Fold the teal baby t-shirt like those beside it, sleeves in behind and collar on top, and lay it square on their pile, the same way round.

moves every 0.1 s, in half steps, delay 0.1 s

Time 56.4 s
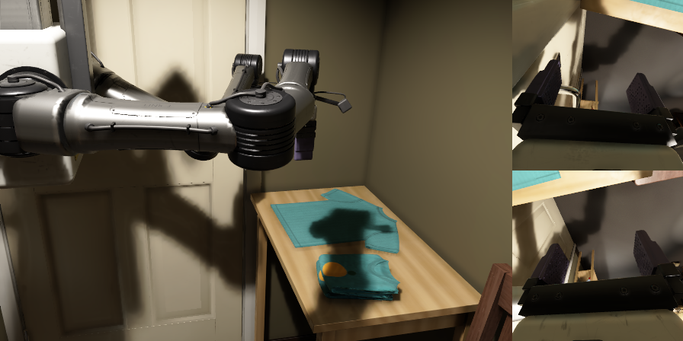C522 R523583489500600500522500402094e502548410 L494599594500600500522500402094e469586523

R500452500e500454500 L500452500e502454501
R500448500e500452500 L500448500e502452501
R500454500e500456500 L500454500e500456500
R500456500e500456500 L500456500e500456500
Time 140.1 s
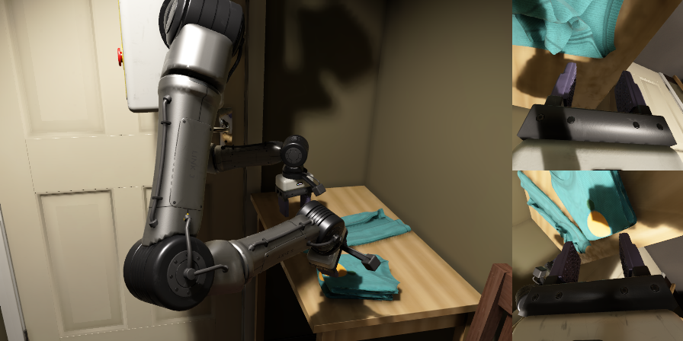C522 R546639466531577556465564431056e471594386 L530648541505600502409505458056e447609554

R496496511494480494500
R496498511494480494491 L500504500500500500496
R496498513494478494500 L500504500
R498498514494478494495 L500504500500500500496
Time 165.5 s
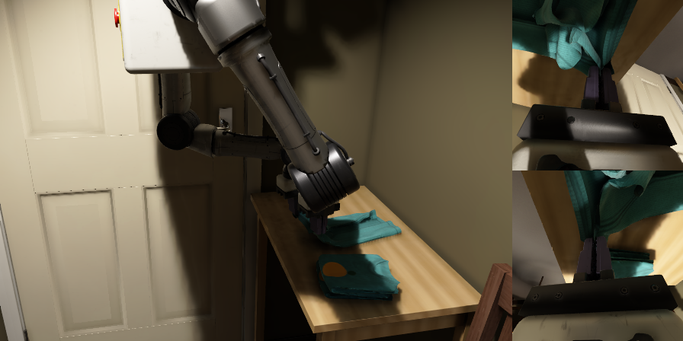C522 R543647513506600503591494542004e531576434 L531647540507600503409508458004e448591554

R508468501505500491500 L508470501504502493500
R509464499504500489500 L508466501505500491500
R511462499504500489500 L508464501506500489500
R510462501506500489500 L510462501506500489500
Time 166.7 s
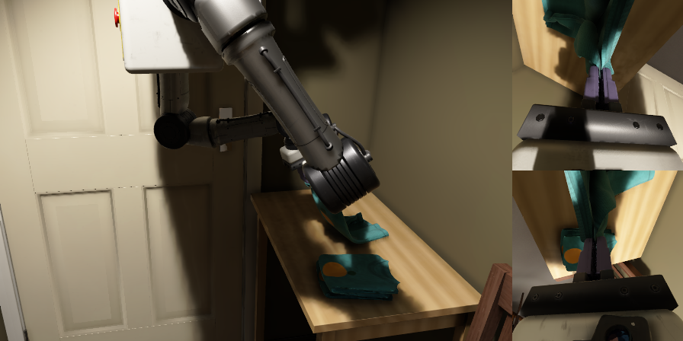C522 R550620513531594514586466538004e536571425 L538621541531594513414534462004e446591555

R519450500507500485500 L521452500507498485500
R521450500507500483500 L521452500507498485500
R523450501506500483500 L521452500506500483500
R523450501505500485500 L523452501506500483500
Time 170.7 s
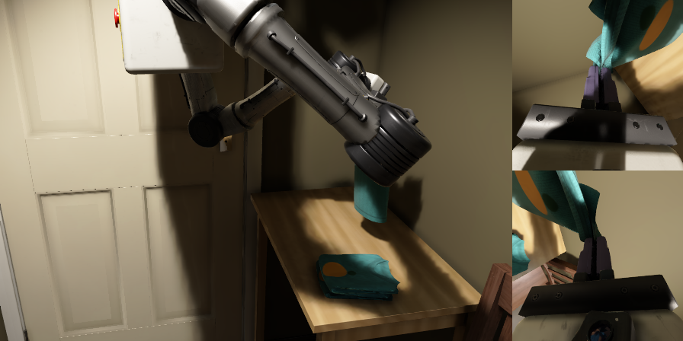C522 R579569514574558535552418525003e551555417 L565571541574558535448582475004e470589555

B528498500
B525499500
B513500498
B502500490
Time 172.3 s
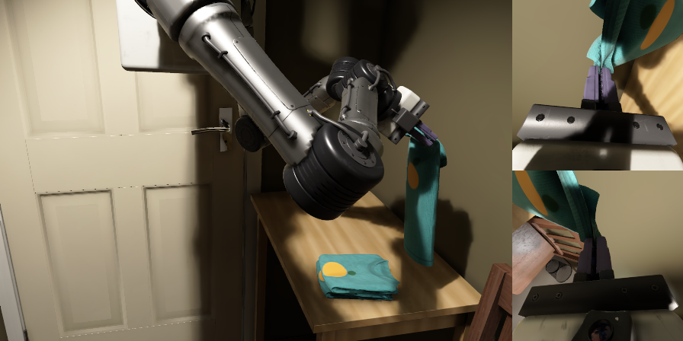C522 R588569467582558505558418503003e525555388 L586571497582558504443582497003e503589547

hold
hold
hold
hold
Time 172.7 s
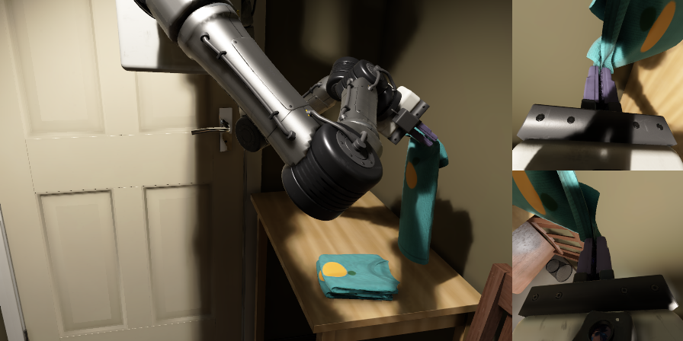C522 R588569467582558505558418503003e525555388 L586571498582557504443582497003e503589547

hold
hold
hold
hold
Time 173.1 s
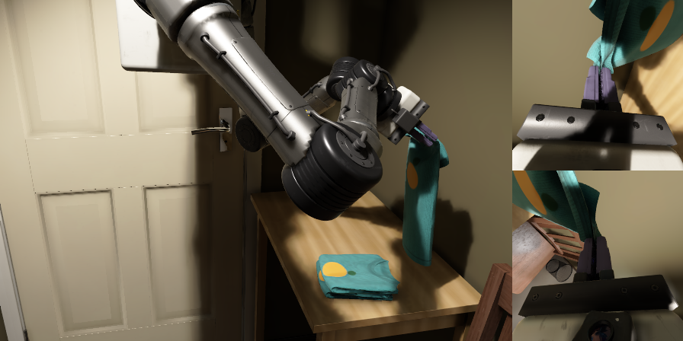C522 R588569467582558505558418503003e525555388 L586571498582557504443582497003e503589547

hold
hold
hold
hold
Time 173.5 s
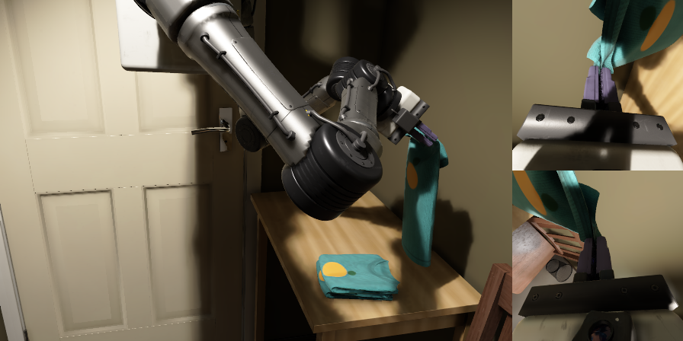C522 R588569467582558505558418503003e525555388 L586571498582557504443582497003e503589547

hold
hold
hold
hold
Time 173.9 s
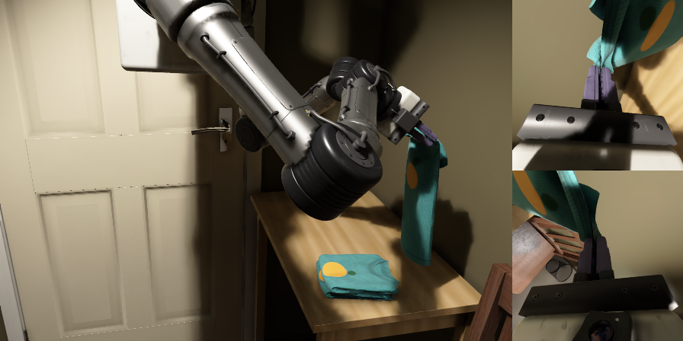C522 R588569467582558505558418503003e525555388 L586571498582557504443582497003e503589547

hold
hold
hold
hold
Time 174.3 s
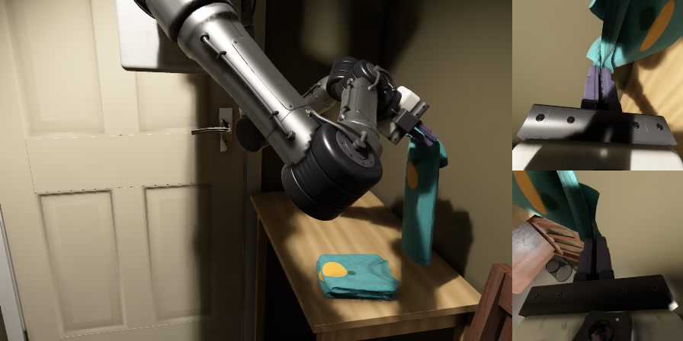C522 R588569467582558505558418503003e525555388 L586571498582557504443582497003e503589547

hold
hold
hold
hold
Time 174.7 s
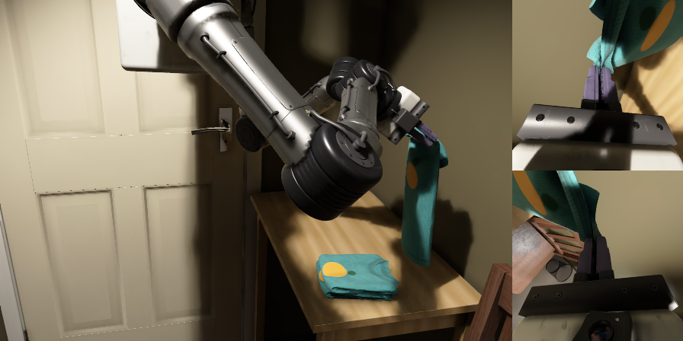C522 R588569467582558505558418503003e525555388 L586571498582557504443582497003e503589547

hold
hold
hold
hold
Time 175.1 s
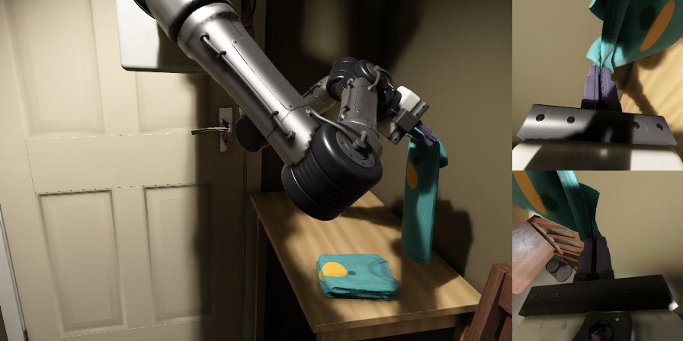C522 R588569467582558505558418503003e525555388 L586571498582557504443582497003e503589547

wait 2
R496500498 L496500498
R490502499 L490502499
R488504499500500502500 L488504499500500502500
R488504499 L488504499
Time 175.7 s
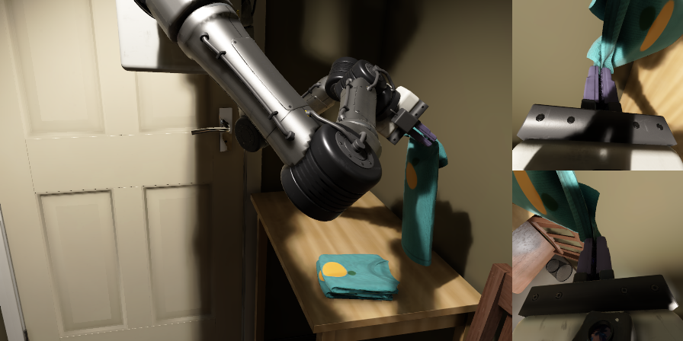C522 R587569466582558504558418503003e525556388 L585571497582558504443582497003e502589547

R490504497500500502500 L488504497500500504500
R488506497498500504500 L488506499
R488506499 L488506499500500502500
R488508499500500504500 L488506499500500502500
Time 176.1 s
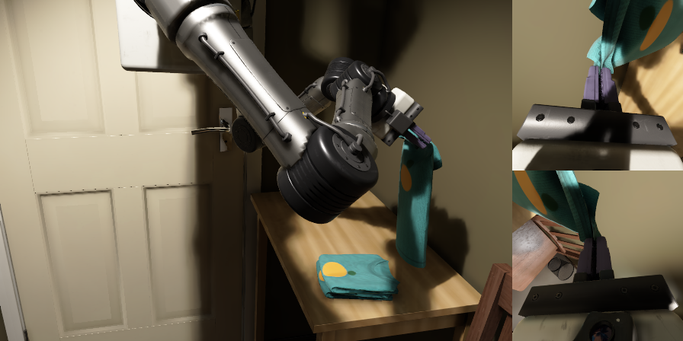C522 R584570466580559504559420504003e524556387 L582573497580559504441580497003e500590547

R486508499 L486508499500500504500
R488508497500502504500 L488510499500500504500
R488512499500502504500 L488510499500500504500
R488512499500500504500 L488512497500500504500
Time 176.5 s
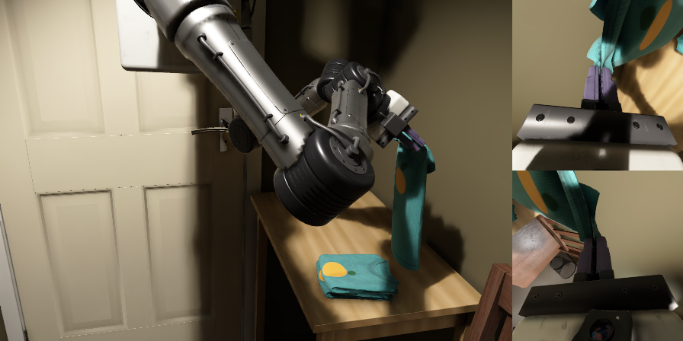C522 R581572466579562504562421503003e522557387 L580574497579561504439579497003e498590547

R488514497500500504500 L486514499500500506500
R488514497498500504500 L486516499500500506500
R486516499498500504500 L486514499500500504500
R484516499500500506500 L486514499500500504500
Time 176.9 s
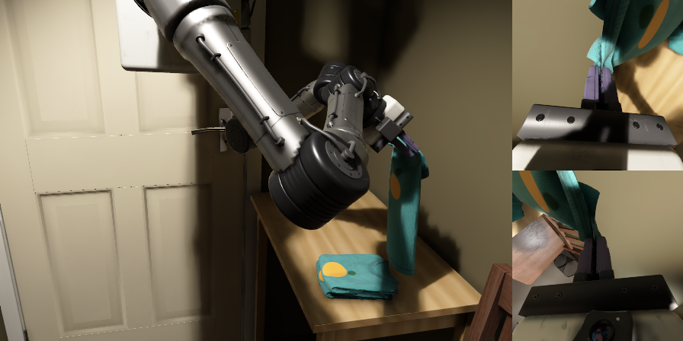C522 R578575465577564504564423504003e521558386 L577577496576564504436577497003e496591547

R484516499500500506500 L484516499498500506500
R486516499500500506500 L484518499498500506500
R484518499500500506500 L484518499500500506500
R482518499500500506500 L484518499500500506500
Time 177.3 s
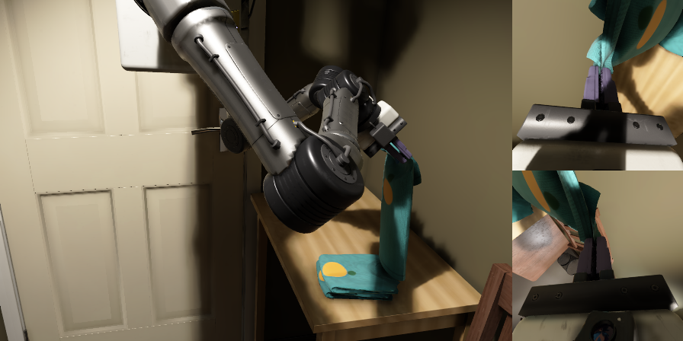C522 R575578465574567504567426504003e519559386 L573581496574567504433574496003e492591547

R482520499498500506500 L482520499500500506500
R482520499498500506500 L482520499500500506500
R482522499500500506500 L482520499500500506500
R482522499500502506500 L482522499500500506500
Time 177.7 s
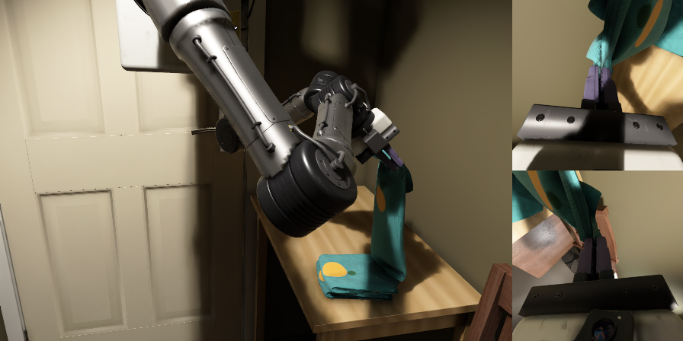C522 R571582465571571504570429504003e517561385 L570585496571570504430571496003e489591548

R480522500500502506500 L480522500500500506500
R480522500500500506500 L480522500498500506500
R482522497498500506500 L480522500498500506500
R482522497498500506500 L482522499501500508500
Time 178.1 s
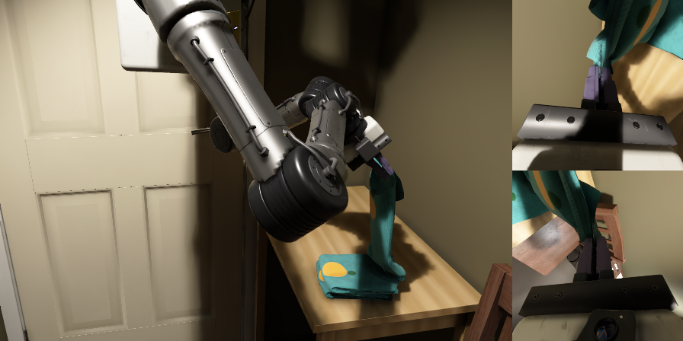C522 R567587465568573504573432504003e514563385 L565589496568574504427568496003e485592548

R480522500501500508500 L482522499501502508500
R480522500501500508500 L482522499500502506500
R482522499500500506500 L480522502500500506500
R482522499498500506500 L480520502500500506500
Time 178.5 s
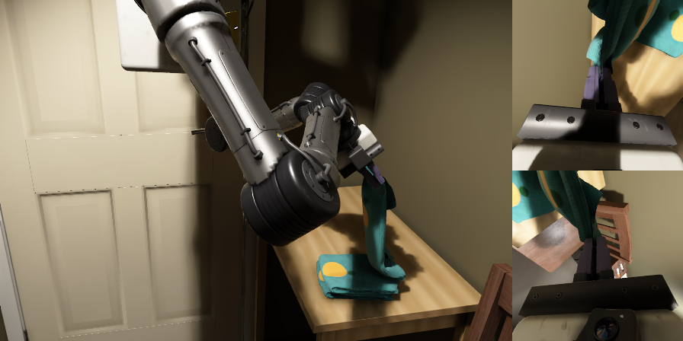C522 R563592465564577504577436504003e512564385 L561594496564577503423564496003e482592549

R482520499498500506500 L482520499498500506500
R482520501500500506500 L482520499499500508500
R482520499500500506500 L480520500501500508500
R480522498499500508500e496502496 L480520500500500506500
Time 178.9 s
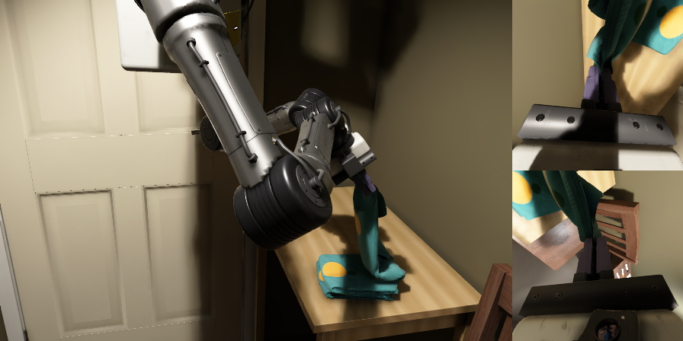C522 R559597465560580503580440505003e509566385 L557599496560580503420560496003e478592550

R480522500499500508500e496502498 L480522500500500506500
R480520500500502506500e492504499 L480522500501500508500
R480520500501502508500e488506499 L480520500499500508500
R480522498499500508500e488506499 L480520500499500508500
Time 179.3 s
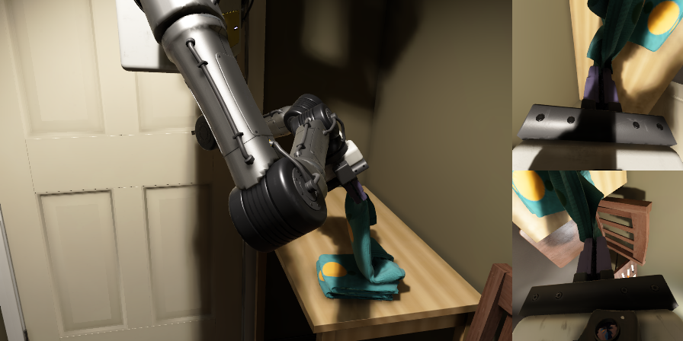C522 R555601465556583503582444504003e508566384 L553603495556583503417556496003e475591551

R482520499498500506500e490504499 L482520501500500506500
R482520499500500506500 L482520499500500506500
R482518499500500506500 L484518499500500506500
R484518499500500506500 L484516499498500506500
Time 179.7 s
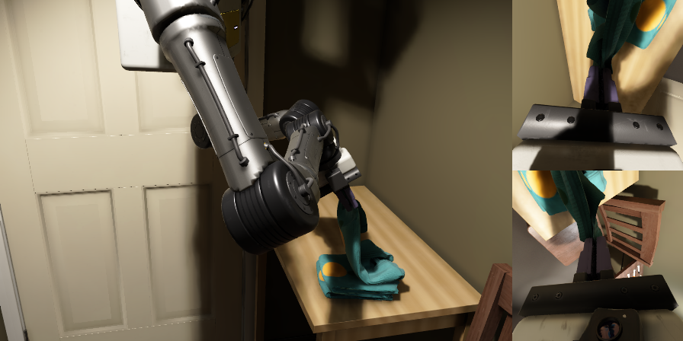C522 R551606465552585503585448505003e505567384 L549608495552585503415552496003e471591551

R488516499500500506500 L486514499498500506500
R488514499498500506500 L488514501
R490512499 L490512499500500504500
R490512501500500504500 L490512501500500504500
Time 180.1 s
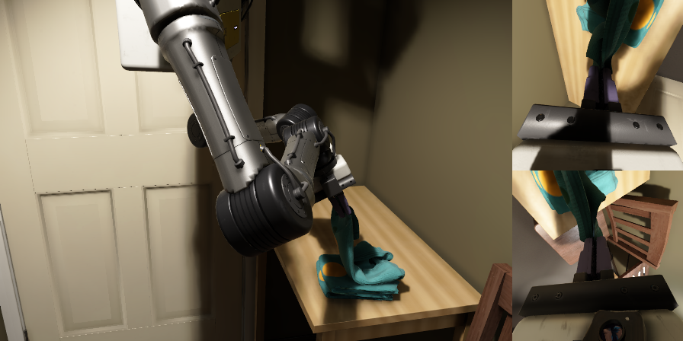C522 R548609464548588503587452505003e504568384 L546611495549587502413549495003e469591552

R492510499 L492510499500500504500
R494508498500500502500 L492510501500500504500
R494508498500500502500 L494508498
R494508500500500504500 L494508500500500502500
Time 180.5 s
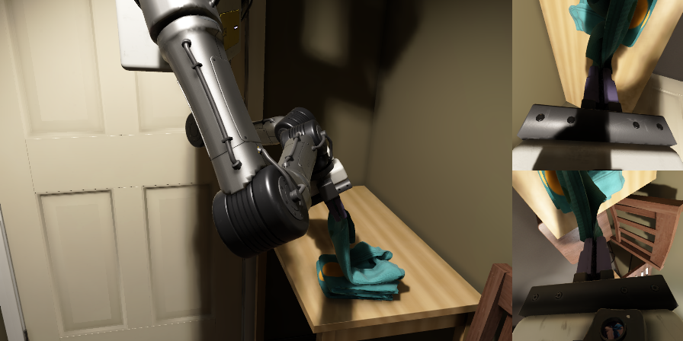C522 R546611464547588503588453505003e503569384 L544613495546589503411546495003e468590552

hold
hold
hold
hold
hold
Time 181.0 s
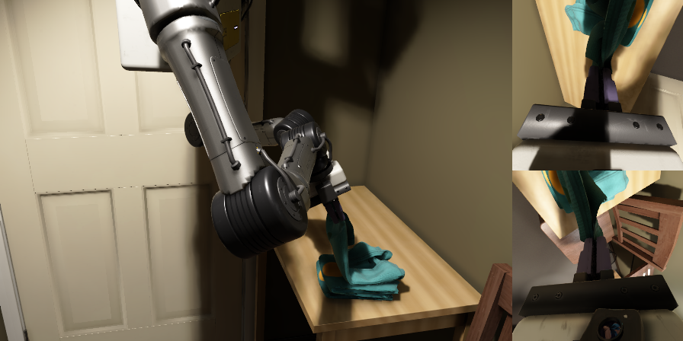C522 R545612464545589503589455505003e502569384 L543614495545589503411546495003e468590552

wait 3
R496504498498500500500 L496502500500500502500
R490508499 L490506499
R486510499498500502500 L486510499500500502500
R484510499 L486512499500500504500
R486512499500500504500 L486512499
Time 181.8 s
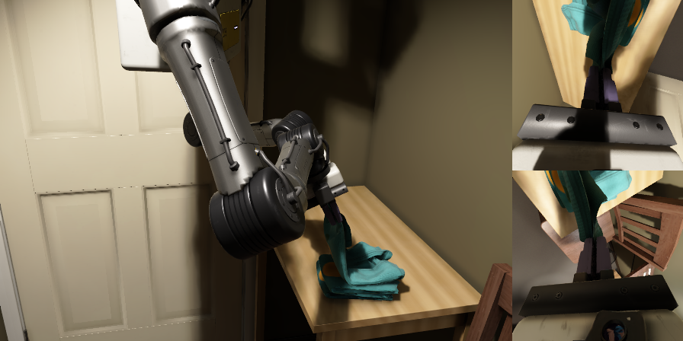C522 R543614464545589502589455505003e501570384 L541615495545590503411545495003e466590552

R484512497500502504500 L484512499500500504500
R484514497500502504500 L482514499500500504500
R482514499500500504500 L482514499500500504500
R482514499498500504500 L482514499500500504500
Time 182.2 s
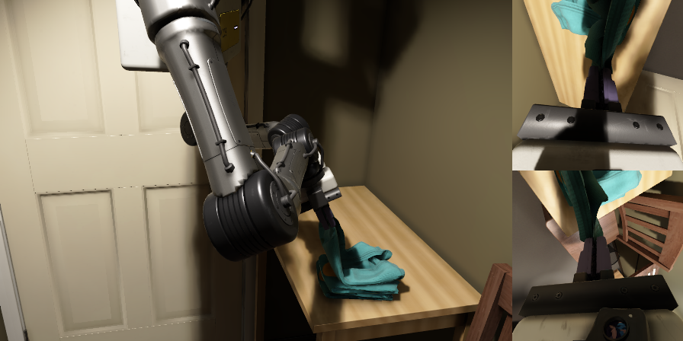C522 R540616464543590502590457505003e499570384 L538618495542591503409542495003e464590553

R482514499498500504500 L484514499498500504500
R484516499500500506500 L484514499498500506500
R484516499500500506500 L484514499
R486514499500500504500 L484514499500500504500
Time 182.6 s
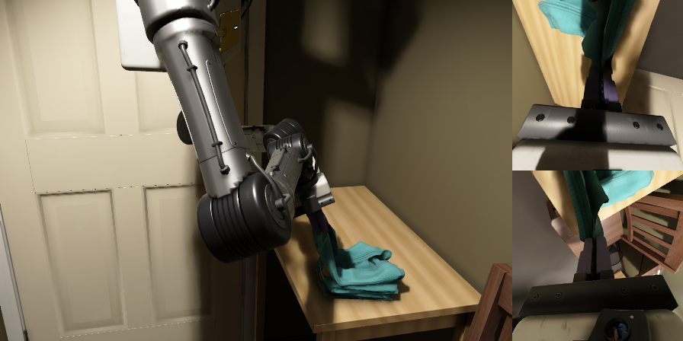C522 R536620464539592502592461505003e497571384 L534621495539592502408539495003e462589553

R486514499500500504500 L486514501500500506500
R488512499498500506500 L488514499
R490510499 L490512499500502504500
R492510501500500504500 L490510501500502504500
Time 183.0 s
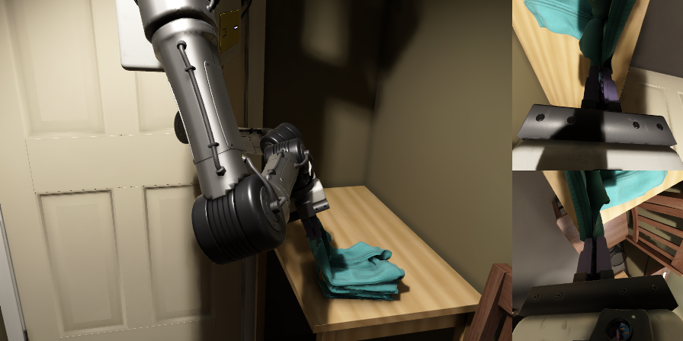C522 R533622463536593501593464505003e496572384 L531624494536593502407536495003e460589554

R492510499 L492508501498500504500
R496504498500500502500
hold
hold
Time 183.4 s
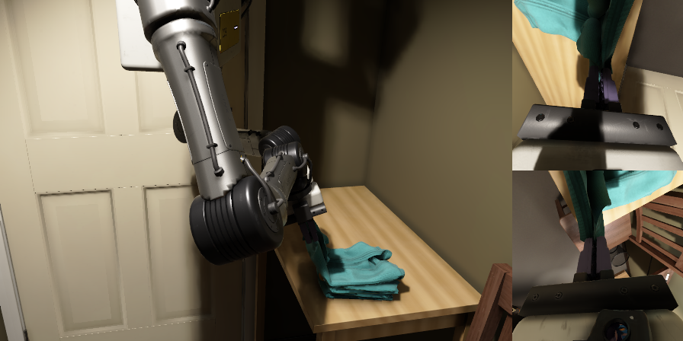C522 R531624463534594501594466505003e495572384 L530626494534594502406534495003e459589554

hold
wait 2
R498500500 L498500500
R494500500500500502500 L494500498502500502500
R490500499 L490500499
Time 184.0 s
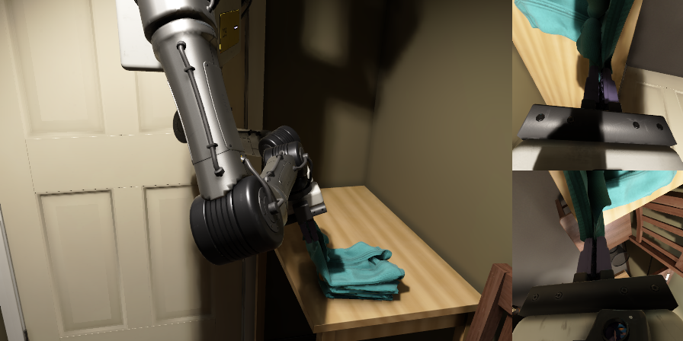C522 R531624463534594501594466505003e495572384 L530626494534594502406534495003e459589554

R490500499500500504500 L490500499500500502500
R490502499 L490498501500500504500
R490500499500500502500 L490498501
R488500499498500502500 L490498499500500504500
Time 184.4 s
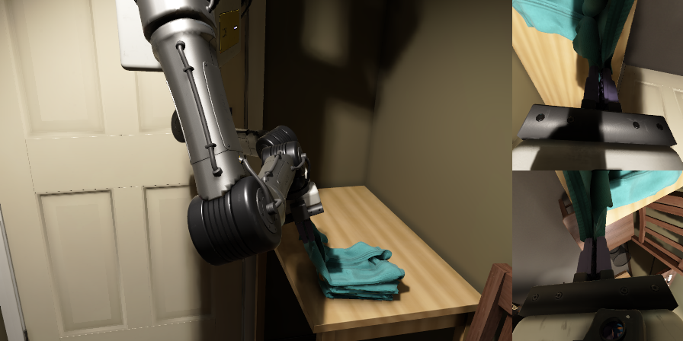C522 R529624463532595502594468505003e494572384 L528626494532595502406532495003e458588554

R488500499498500504500 L488500501
R490500501500500504500 L490500501500500502500
R492500499 L490500499500500502500
R492500499500500502500 L490500499
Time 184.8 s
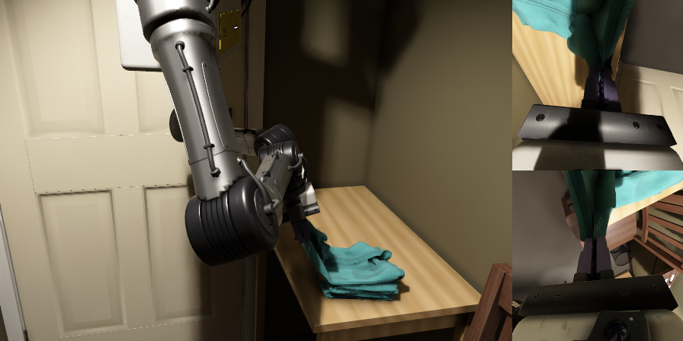C522 R527624463530595501595470505003e493572384 L525626494531595502405531495003e457588554

R494500498 L492500501500500502500
R496500500
hold
hold
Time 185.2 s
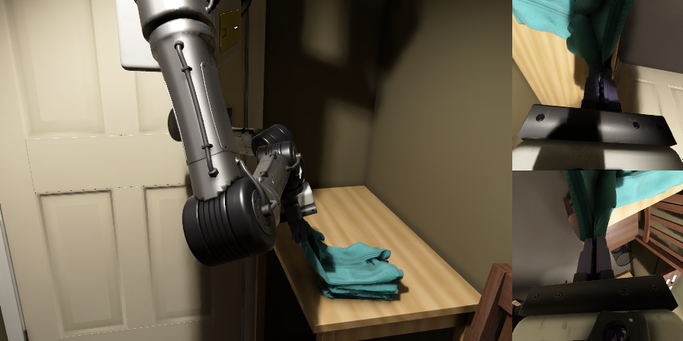C522 R526624463530596502595470505003e493572383 L524626494530596502405530495003e456588554

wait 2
R506494500 L504494500498500500500
R510488499500500496500 L510486501498500498500
R514484501500500494500 L516482501500500494500
R514482501500500494500 L516482501502500494500
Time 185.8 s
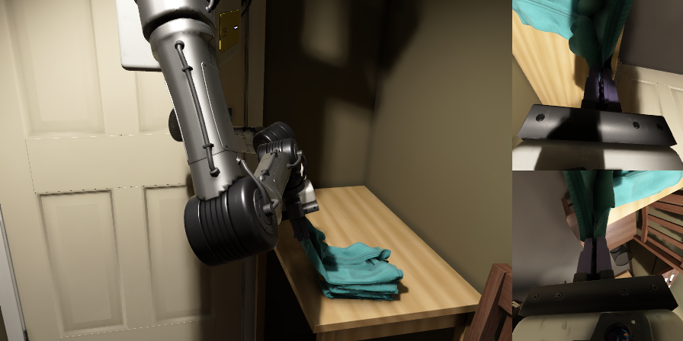C522 R527622463531595502595469505003e493572383 L525624494531595501405531495003e456588554

R518480501499500492500 L516482501501500492500
R520480500501500492500 L518480501499500492500
R520478502501500492500 L520478502499500492500
R522476500499500492500 L524476502501500490500
